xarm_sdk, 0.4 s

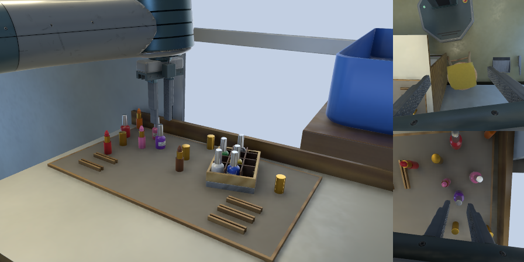R 692 -365 104, 0 -1 -100, 93 -38 0, 38. L 355 73 325, 0 0 -100, 0 100 0, 128. Base. Camera -109 -792 419, 87 34 -36, 38 -92 3
right.set_servo_cartesian([691.6, -364.5, 104.3, -180.0, 0.6, 67.8])
right.set_gripper_position(252)
left.set_servo_cartesian([354.9, 72.9, 324.8, 179.9, -0.2, -179.9])
left.set_gripper_position(850)
base.move(0.0, 0.0, 0.0)

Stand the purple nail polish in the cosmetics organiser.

right.set_servo_cartesian([693.7, -360.0, 102.7, -180.2, 0.3, 67.8])
left.set_servo_cartesian([354.7, 72.5, 324.9, 179.9, -0.2, -179.9])
